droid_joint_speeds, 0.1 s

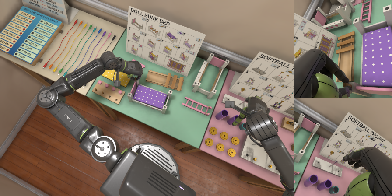R joints 113 38 -76 105 -100 98 -115, 477 -128 1090, 0 0 -100, 100 0 0, 96, tips 15 -12 123, 21 106 124, 4 106 125, -13 107 122, -28 104 102. L joints 92 90 -88 112 106 -60 -26, 405 364 893, 0 0 -100, -72 70 0, 0, tips 15 -35 124, 16 -54 126, 6 -45 63, -10 -42 56, -22 -42 51. Torso joints 310. Base. Camera 108 64 1829, 24 19 -95, 59 -80 -1

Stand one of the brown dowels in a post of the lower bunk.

[0.00, 0.00, 0.00, 0.00, 0.00, 0.00, 0.00, 0.00, 0.000, 0.000, 0.000, 0.000, 0.000, 0.000, 0.000, 0.000, 0.000, 0.000, 0.000, 0.000, 0.000, 0.000, 0.000, -0.01, 0.00, -0.01, 0.00, -0.01, 0.02, -0.01, 1.00, 0.000, 0.000, 0.000, 0.000, 0.000, 0.000, 0.000, 0.000, 0.000, 0.000, 0.000, 0.000, 0.000, 0.000, 0.000, 0.000, 0.000, 0.000, 0.00]
